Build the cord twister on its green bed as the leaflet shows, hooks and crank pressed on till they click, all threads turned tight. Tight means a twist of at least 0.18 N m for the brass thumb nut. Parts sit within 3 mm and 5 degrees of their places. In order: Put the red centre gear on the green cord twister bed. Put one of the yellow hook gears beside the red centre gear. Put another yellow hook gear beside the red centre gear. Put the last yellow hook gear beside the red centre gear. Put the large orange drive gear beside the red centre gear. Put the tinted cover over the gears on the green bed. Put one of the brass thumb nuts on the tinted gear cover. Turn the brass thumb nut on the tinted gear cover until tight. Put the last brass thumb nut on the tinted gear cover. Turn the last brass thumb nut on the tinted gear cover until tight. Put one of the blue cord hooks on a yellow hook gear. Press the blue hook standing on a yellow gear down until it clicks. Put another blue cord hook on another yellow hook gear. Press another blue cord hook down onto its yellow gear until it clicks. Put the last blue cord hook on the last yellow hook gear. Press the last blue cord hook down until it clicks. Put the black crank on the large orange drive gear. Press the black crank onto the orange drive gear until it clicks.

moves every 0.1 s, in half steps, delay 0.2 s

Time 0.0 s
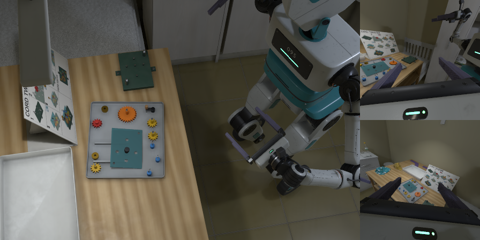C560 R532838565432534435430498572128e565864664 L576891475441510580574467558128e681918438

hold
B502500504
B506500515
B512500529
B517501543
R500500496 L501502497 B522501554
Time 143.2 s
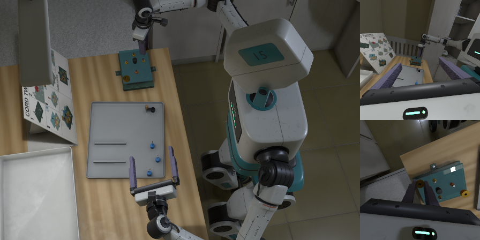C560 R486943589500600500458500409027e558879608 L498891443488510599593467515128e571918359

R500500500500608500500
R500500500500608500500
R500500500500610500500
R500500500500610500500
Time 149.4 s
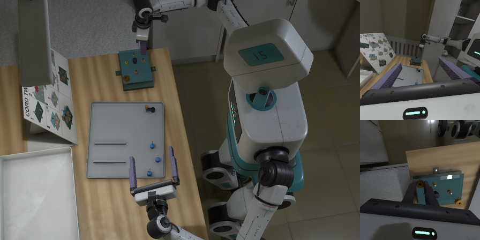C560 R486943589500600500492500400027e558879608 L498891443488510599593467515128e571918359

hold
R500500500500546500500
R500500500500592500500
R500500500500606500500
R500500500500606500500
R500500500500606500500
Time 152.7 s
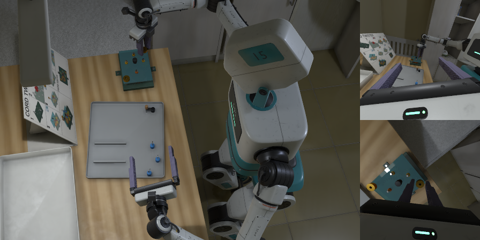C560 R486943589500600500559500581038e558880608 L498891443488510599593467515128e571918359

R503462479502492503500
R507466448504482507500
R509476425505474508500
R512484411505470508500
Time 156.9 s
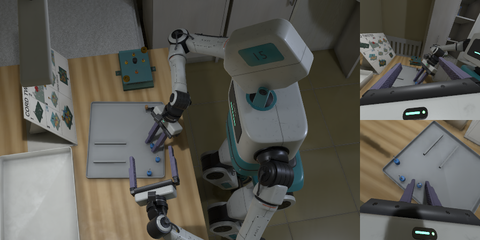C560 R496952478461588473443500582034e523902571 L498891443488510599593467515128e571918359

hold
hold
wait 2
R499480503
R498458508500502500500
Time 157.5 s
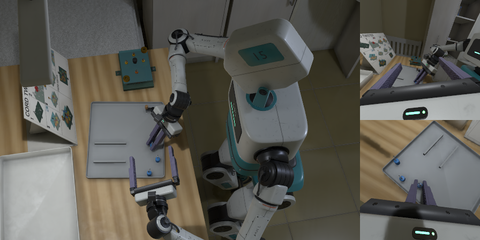C560 R496952478461588473443500582017e523902571 L498891443488510599593467515128e571918359

R489442528500510500500
R482438550500520500500
R477448572500524500500
R472460587500524500500
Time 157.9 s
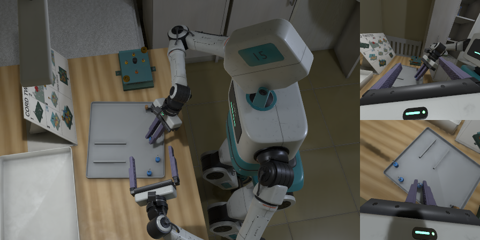C560 R494942483459588475447500585017e522898572 L498891443488510599593467515128e571918359

R468474594500526500500
R467484597502526499500
R467490597502524499500e547476558
R468494599500524500500e552474555
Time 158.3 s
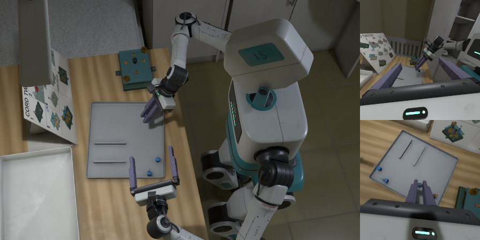C560 R488934502456588483465500594017e528892584 L498891443488510599593467515128e571918359

R467498600501526502500e553476554
R468502599503526501500
R468500599502526499500
R468500599500526500500
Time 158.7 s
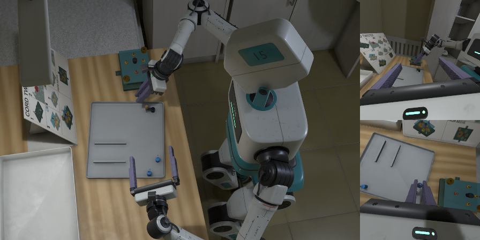C560 R481933524453588492483500599017e540887597 L498891443488510599593467515128e571918359

R467500600501524502500
R468500599501524502500
R468500599500526500500
R470500598500526500500
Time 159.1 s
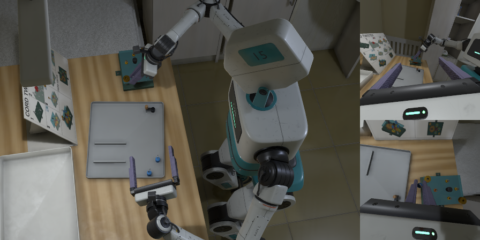C560 R474933547453588502502500600017e550883604 L498891443488510599593467515128e571918359

R471500592501524502500
R475502580503520501500
R483506556502514499500
R490510533500508500500
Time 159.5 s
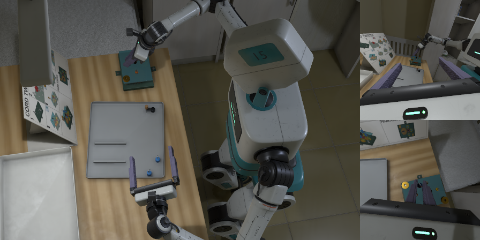C560 R468933567454588510521500598017e556881608 L498891443488510599593467515128e571918359

R495506515501504502500
hold
hold
hold
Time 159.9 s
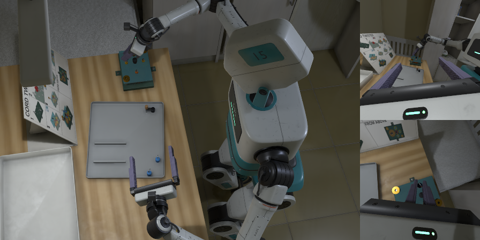C560 R466934574454588513526499596017e558880608 L498891443488510599593467515128e571918359

hold
hold
R499500498
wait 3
R500508500
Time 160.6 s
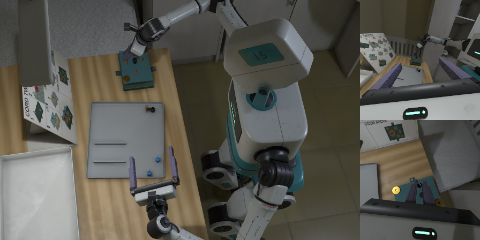C560 R466934574454588513526499596017e558881608 L498891443488510599593467515128e571918359

R498518501
R498518501
R500514500
R500516500
R500516500
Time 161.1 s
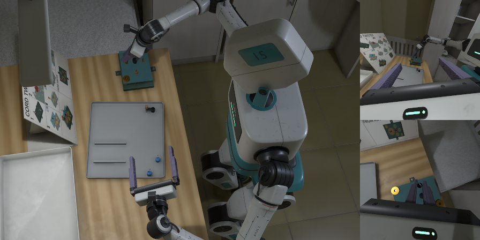C560 R465937574454588513526499596017e558881608 L498891443488510599593467515128e571918359

R500510500
hold
hold
hold
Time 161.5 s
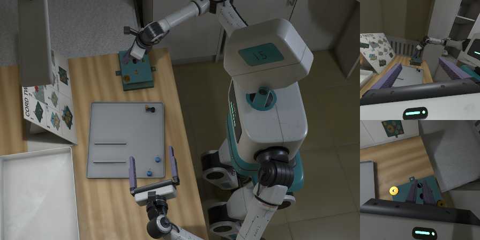C560 R465940574454588513526499596017e558882608 L498891443488510599593467515128e571918359

R502502499499500498511
hold
R500502500500500500500
hold
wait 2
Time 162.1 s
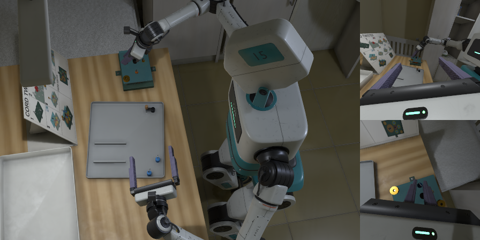C560 R465940574455588513526499596028e558882608 L498891443488510599593467515128e571918359

R500498500499498498500
R500492500497492492500
R500486500496486483500
R502488496495480477500
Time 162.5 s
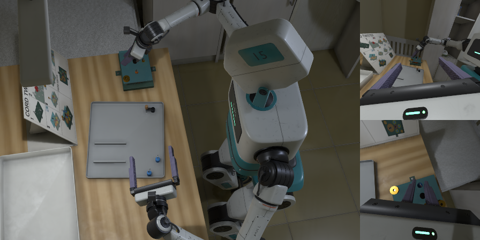C560 R466940574456589512525500597028e558882608 L498891443488510599593467515128e571918359

R504492495495476474500
R503496498497474473500
R503498498499474472500e457500478
R503500498501476471500
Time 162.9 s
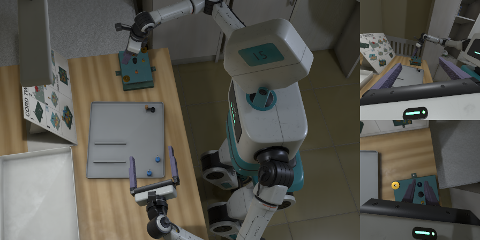C560 R466938573471596503509500600028e553882606 L498891443488510599593467515128e571918359

R504500500502476473500
R504502502503478475500
R504500502503482479500
R502500499501488487500
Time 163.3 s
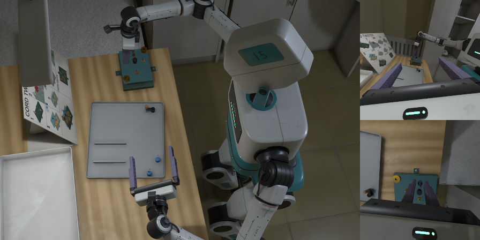C560 R467937573492600499490500599028e543882600 L498891443488510599593467515128e571918359

R500500500
hold
R501500502501502502481
hold
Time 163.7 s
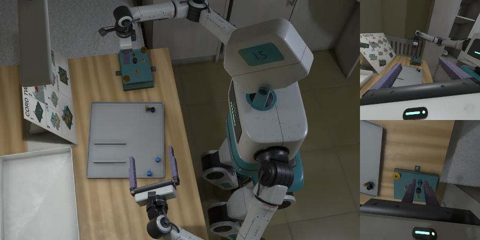C560 R467938573500600499483501598028e538882596 L498891443488510599593467515128e571918359

R500500500500500500500
hold
hold
R500506500
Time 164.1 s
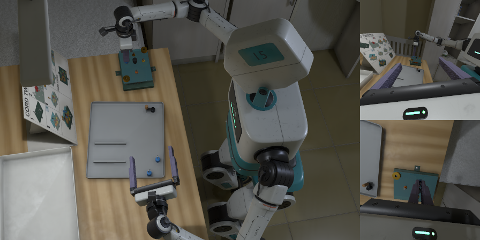C560 R467938573500600500483500599007e538882597 L498891443488510599593467515128e571918359

R500512500
R500510500
hold
hold
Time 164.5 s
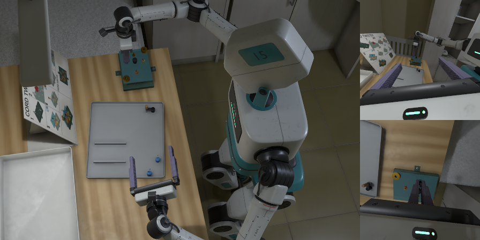C560 R467938573500600500483500599007e538883597 L498891443488510599593467515128e571918359

R500514500
R500522500
R500528500
R500534500
R500540500
R501546502
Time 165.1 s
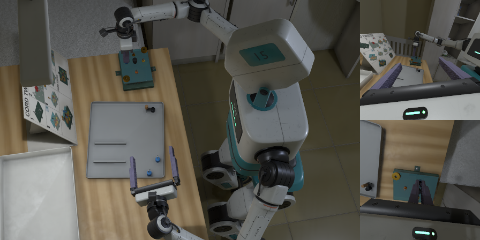C560 R467939573499600500483500599007e538883597 L498891442488510599593467515128e571918359

hold
hold
R500536500
R500524500
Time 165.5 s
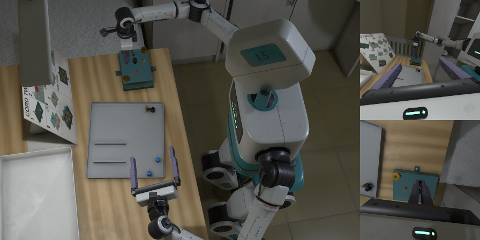C560 R467939573498600500483500599007e538883597 L498891442488510599593467515128e571918359

R500514500
R500506500
R498504501
hold
